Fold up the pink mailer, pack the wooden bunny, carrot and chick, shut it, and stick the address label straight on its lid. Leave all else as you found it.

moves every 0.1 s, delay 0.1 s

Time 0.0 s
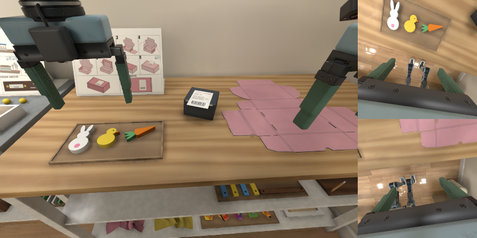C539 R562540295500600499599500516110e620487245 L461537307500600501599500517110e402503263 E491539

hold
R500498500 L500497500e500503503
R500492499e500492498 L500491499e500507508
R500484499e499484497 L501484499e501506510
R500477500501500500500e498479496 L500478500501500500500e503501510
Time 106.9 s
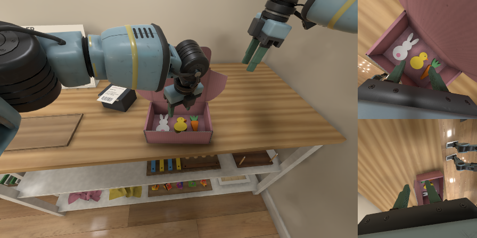C547 R554558360483598500500500400040e594522291 L498588347490597521585497553054e437525298 E500547

L463460507497487490500
L461462507497486490494
L460462508497485490500
L462463508496485490497e467488488
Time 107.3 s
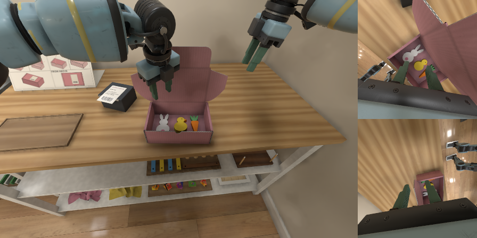C547 R554558360483599500500500400040e594522291 L482571350501599517571488569043e420519295 E500547

L466469510496484490500e476491491
L472476512496483492500e485496494
L480485513495482494500e496498498
R498501501500500500497 L486492514494482495497
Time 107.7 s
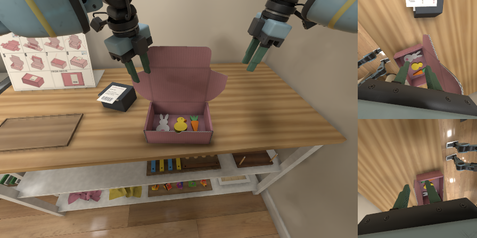C547 R554558360483599500500500400040e594522291 L469560354510599511550485585040e413517292 E500547

R484502505500501500497 L489496515493482496500
R468505508 L491499516493482497500
R460506509 L492501516494482497500
R462506509500501500500 L493501516494482497500
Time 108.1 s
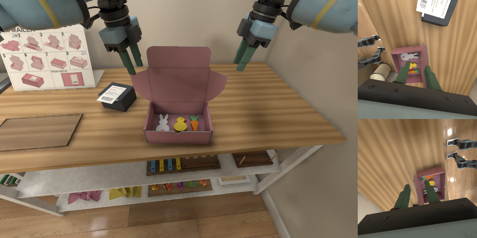C547 R543560362483599500499500400037e585522294 L465559361514599505524492597037e418518294 E500547

R477503505 L494500516493482497500
R492501502 L495501515494483497500
L497501509497489498500
hold
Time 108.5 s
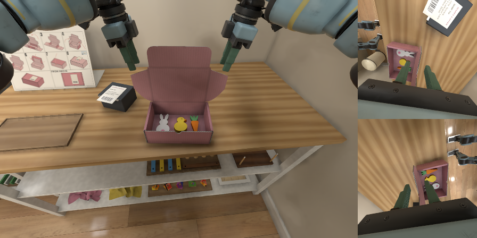C547 R537561364483598500498500400037e579523296 L463560367518598500502500600037e426521296 E500547

hold
L500500500
hold
hold
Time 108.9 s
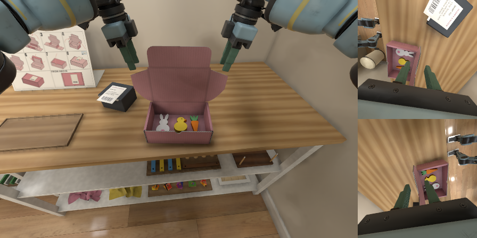C547 R537561364483598500498500400037e579523296 L463560367518598500501500600037e426521296 E500547

hold
R501499499 L501500501
hold
hold
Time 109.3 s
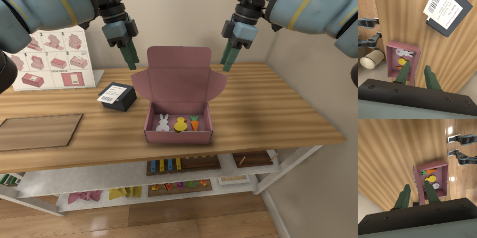C547 R538560364483598500498500400037e580523295 L463559367518598500501500600037e427521297 E500547

hold
hold
R498511501500500500495 L502511500500500500494
R497522502500500500491 L505522500500500500490
R496528503 L506528501
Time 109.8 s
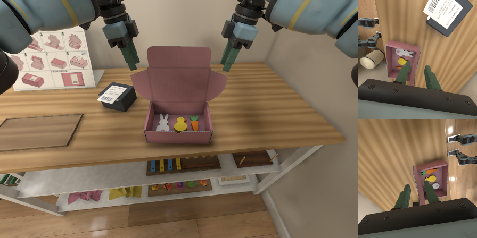C547 R537563364483598500498500400028e580525296 L464563367518598500501500600028e426523297 E500547

R497525504500499500500 L505524501
R498515501 L503515500
R499505500
hold
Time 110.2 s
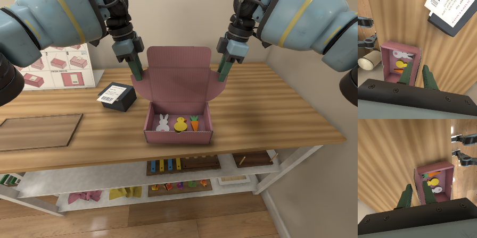C547 R536572365483598500499500400028e580528296 L466571367518598500501500600027e425526297 E500547

R500500500500500500472 L500500500500500500472
hold
hold
hold
